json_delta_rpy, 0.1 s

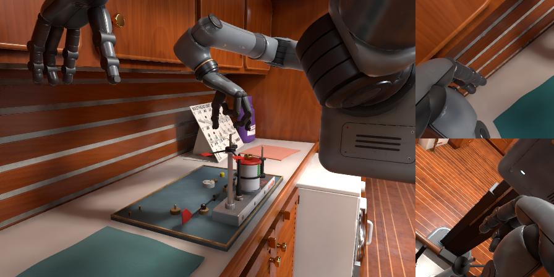R 377 -59 276, 0 1 -100, -99 -14 0, 55, tips 16 6 125, 27 90 127, 6 65 116, -13 40 66. L 428 335 398, 0 0 -100, -100 0 0, 96, tips 17 13 122, 29 -106 123, 6 -107 125, -18 -107 121. Base. Camera 48 630 390, 49 -85 -20, -87 -50 -1

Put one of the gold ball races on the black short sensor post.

{"right": {"grip": 0.73, "thumb": {"thumb_x": 0.5, "thumb_y": -2.9, "thumb_z": -0.8}, "index": {"index_x": 0.2, "index_y": 1.9, "index_z": -0.4}, "middle": {"middle_x": 0.0, "middle_y": -1.5, "middle_z": -6.5}}}
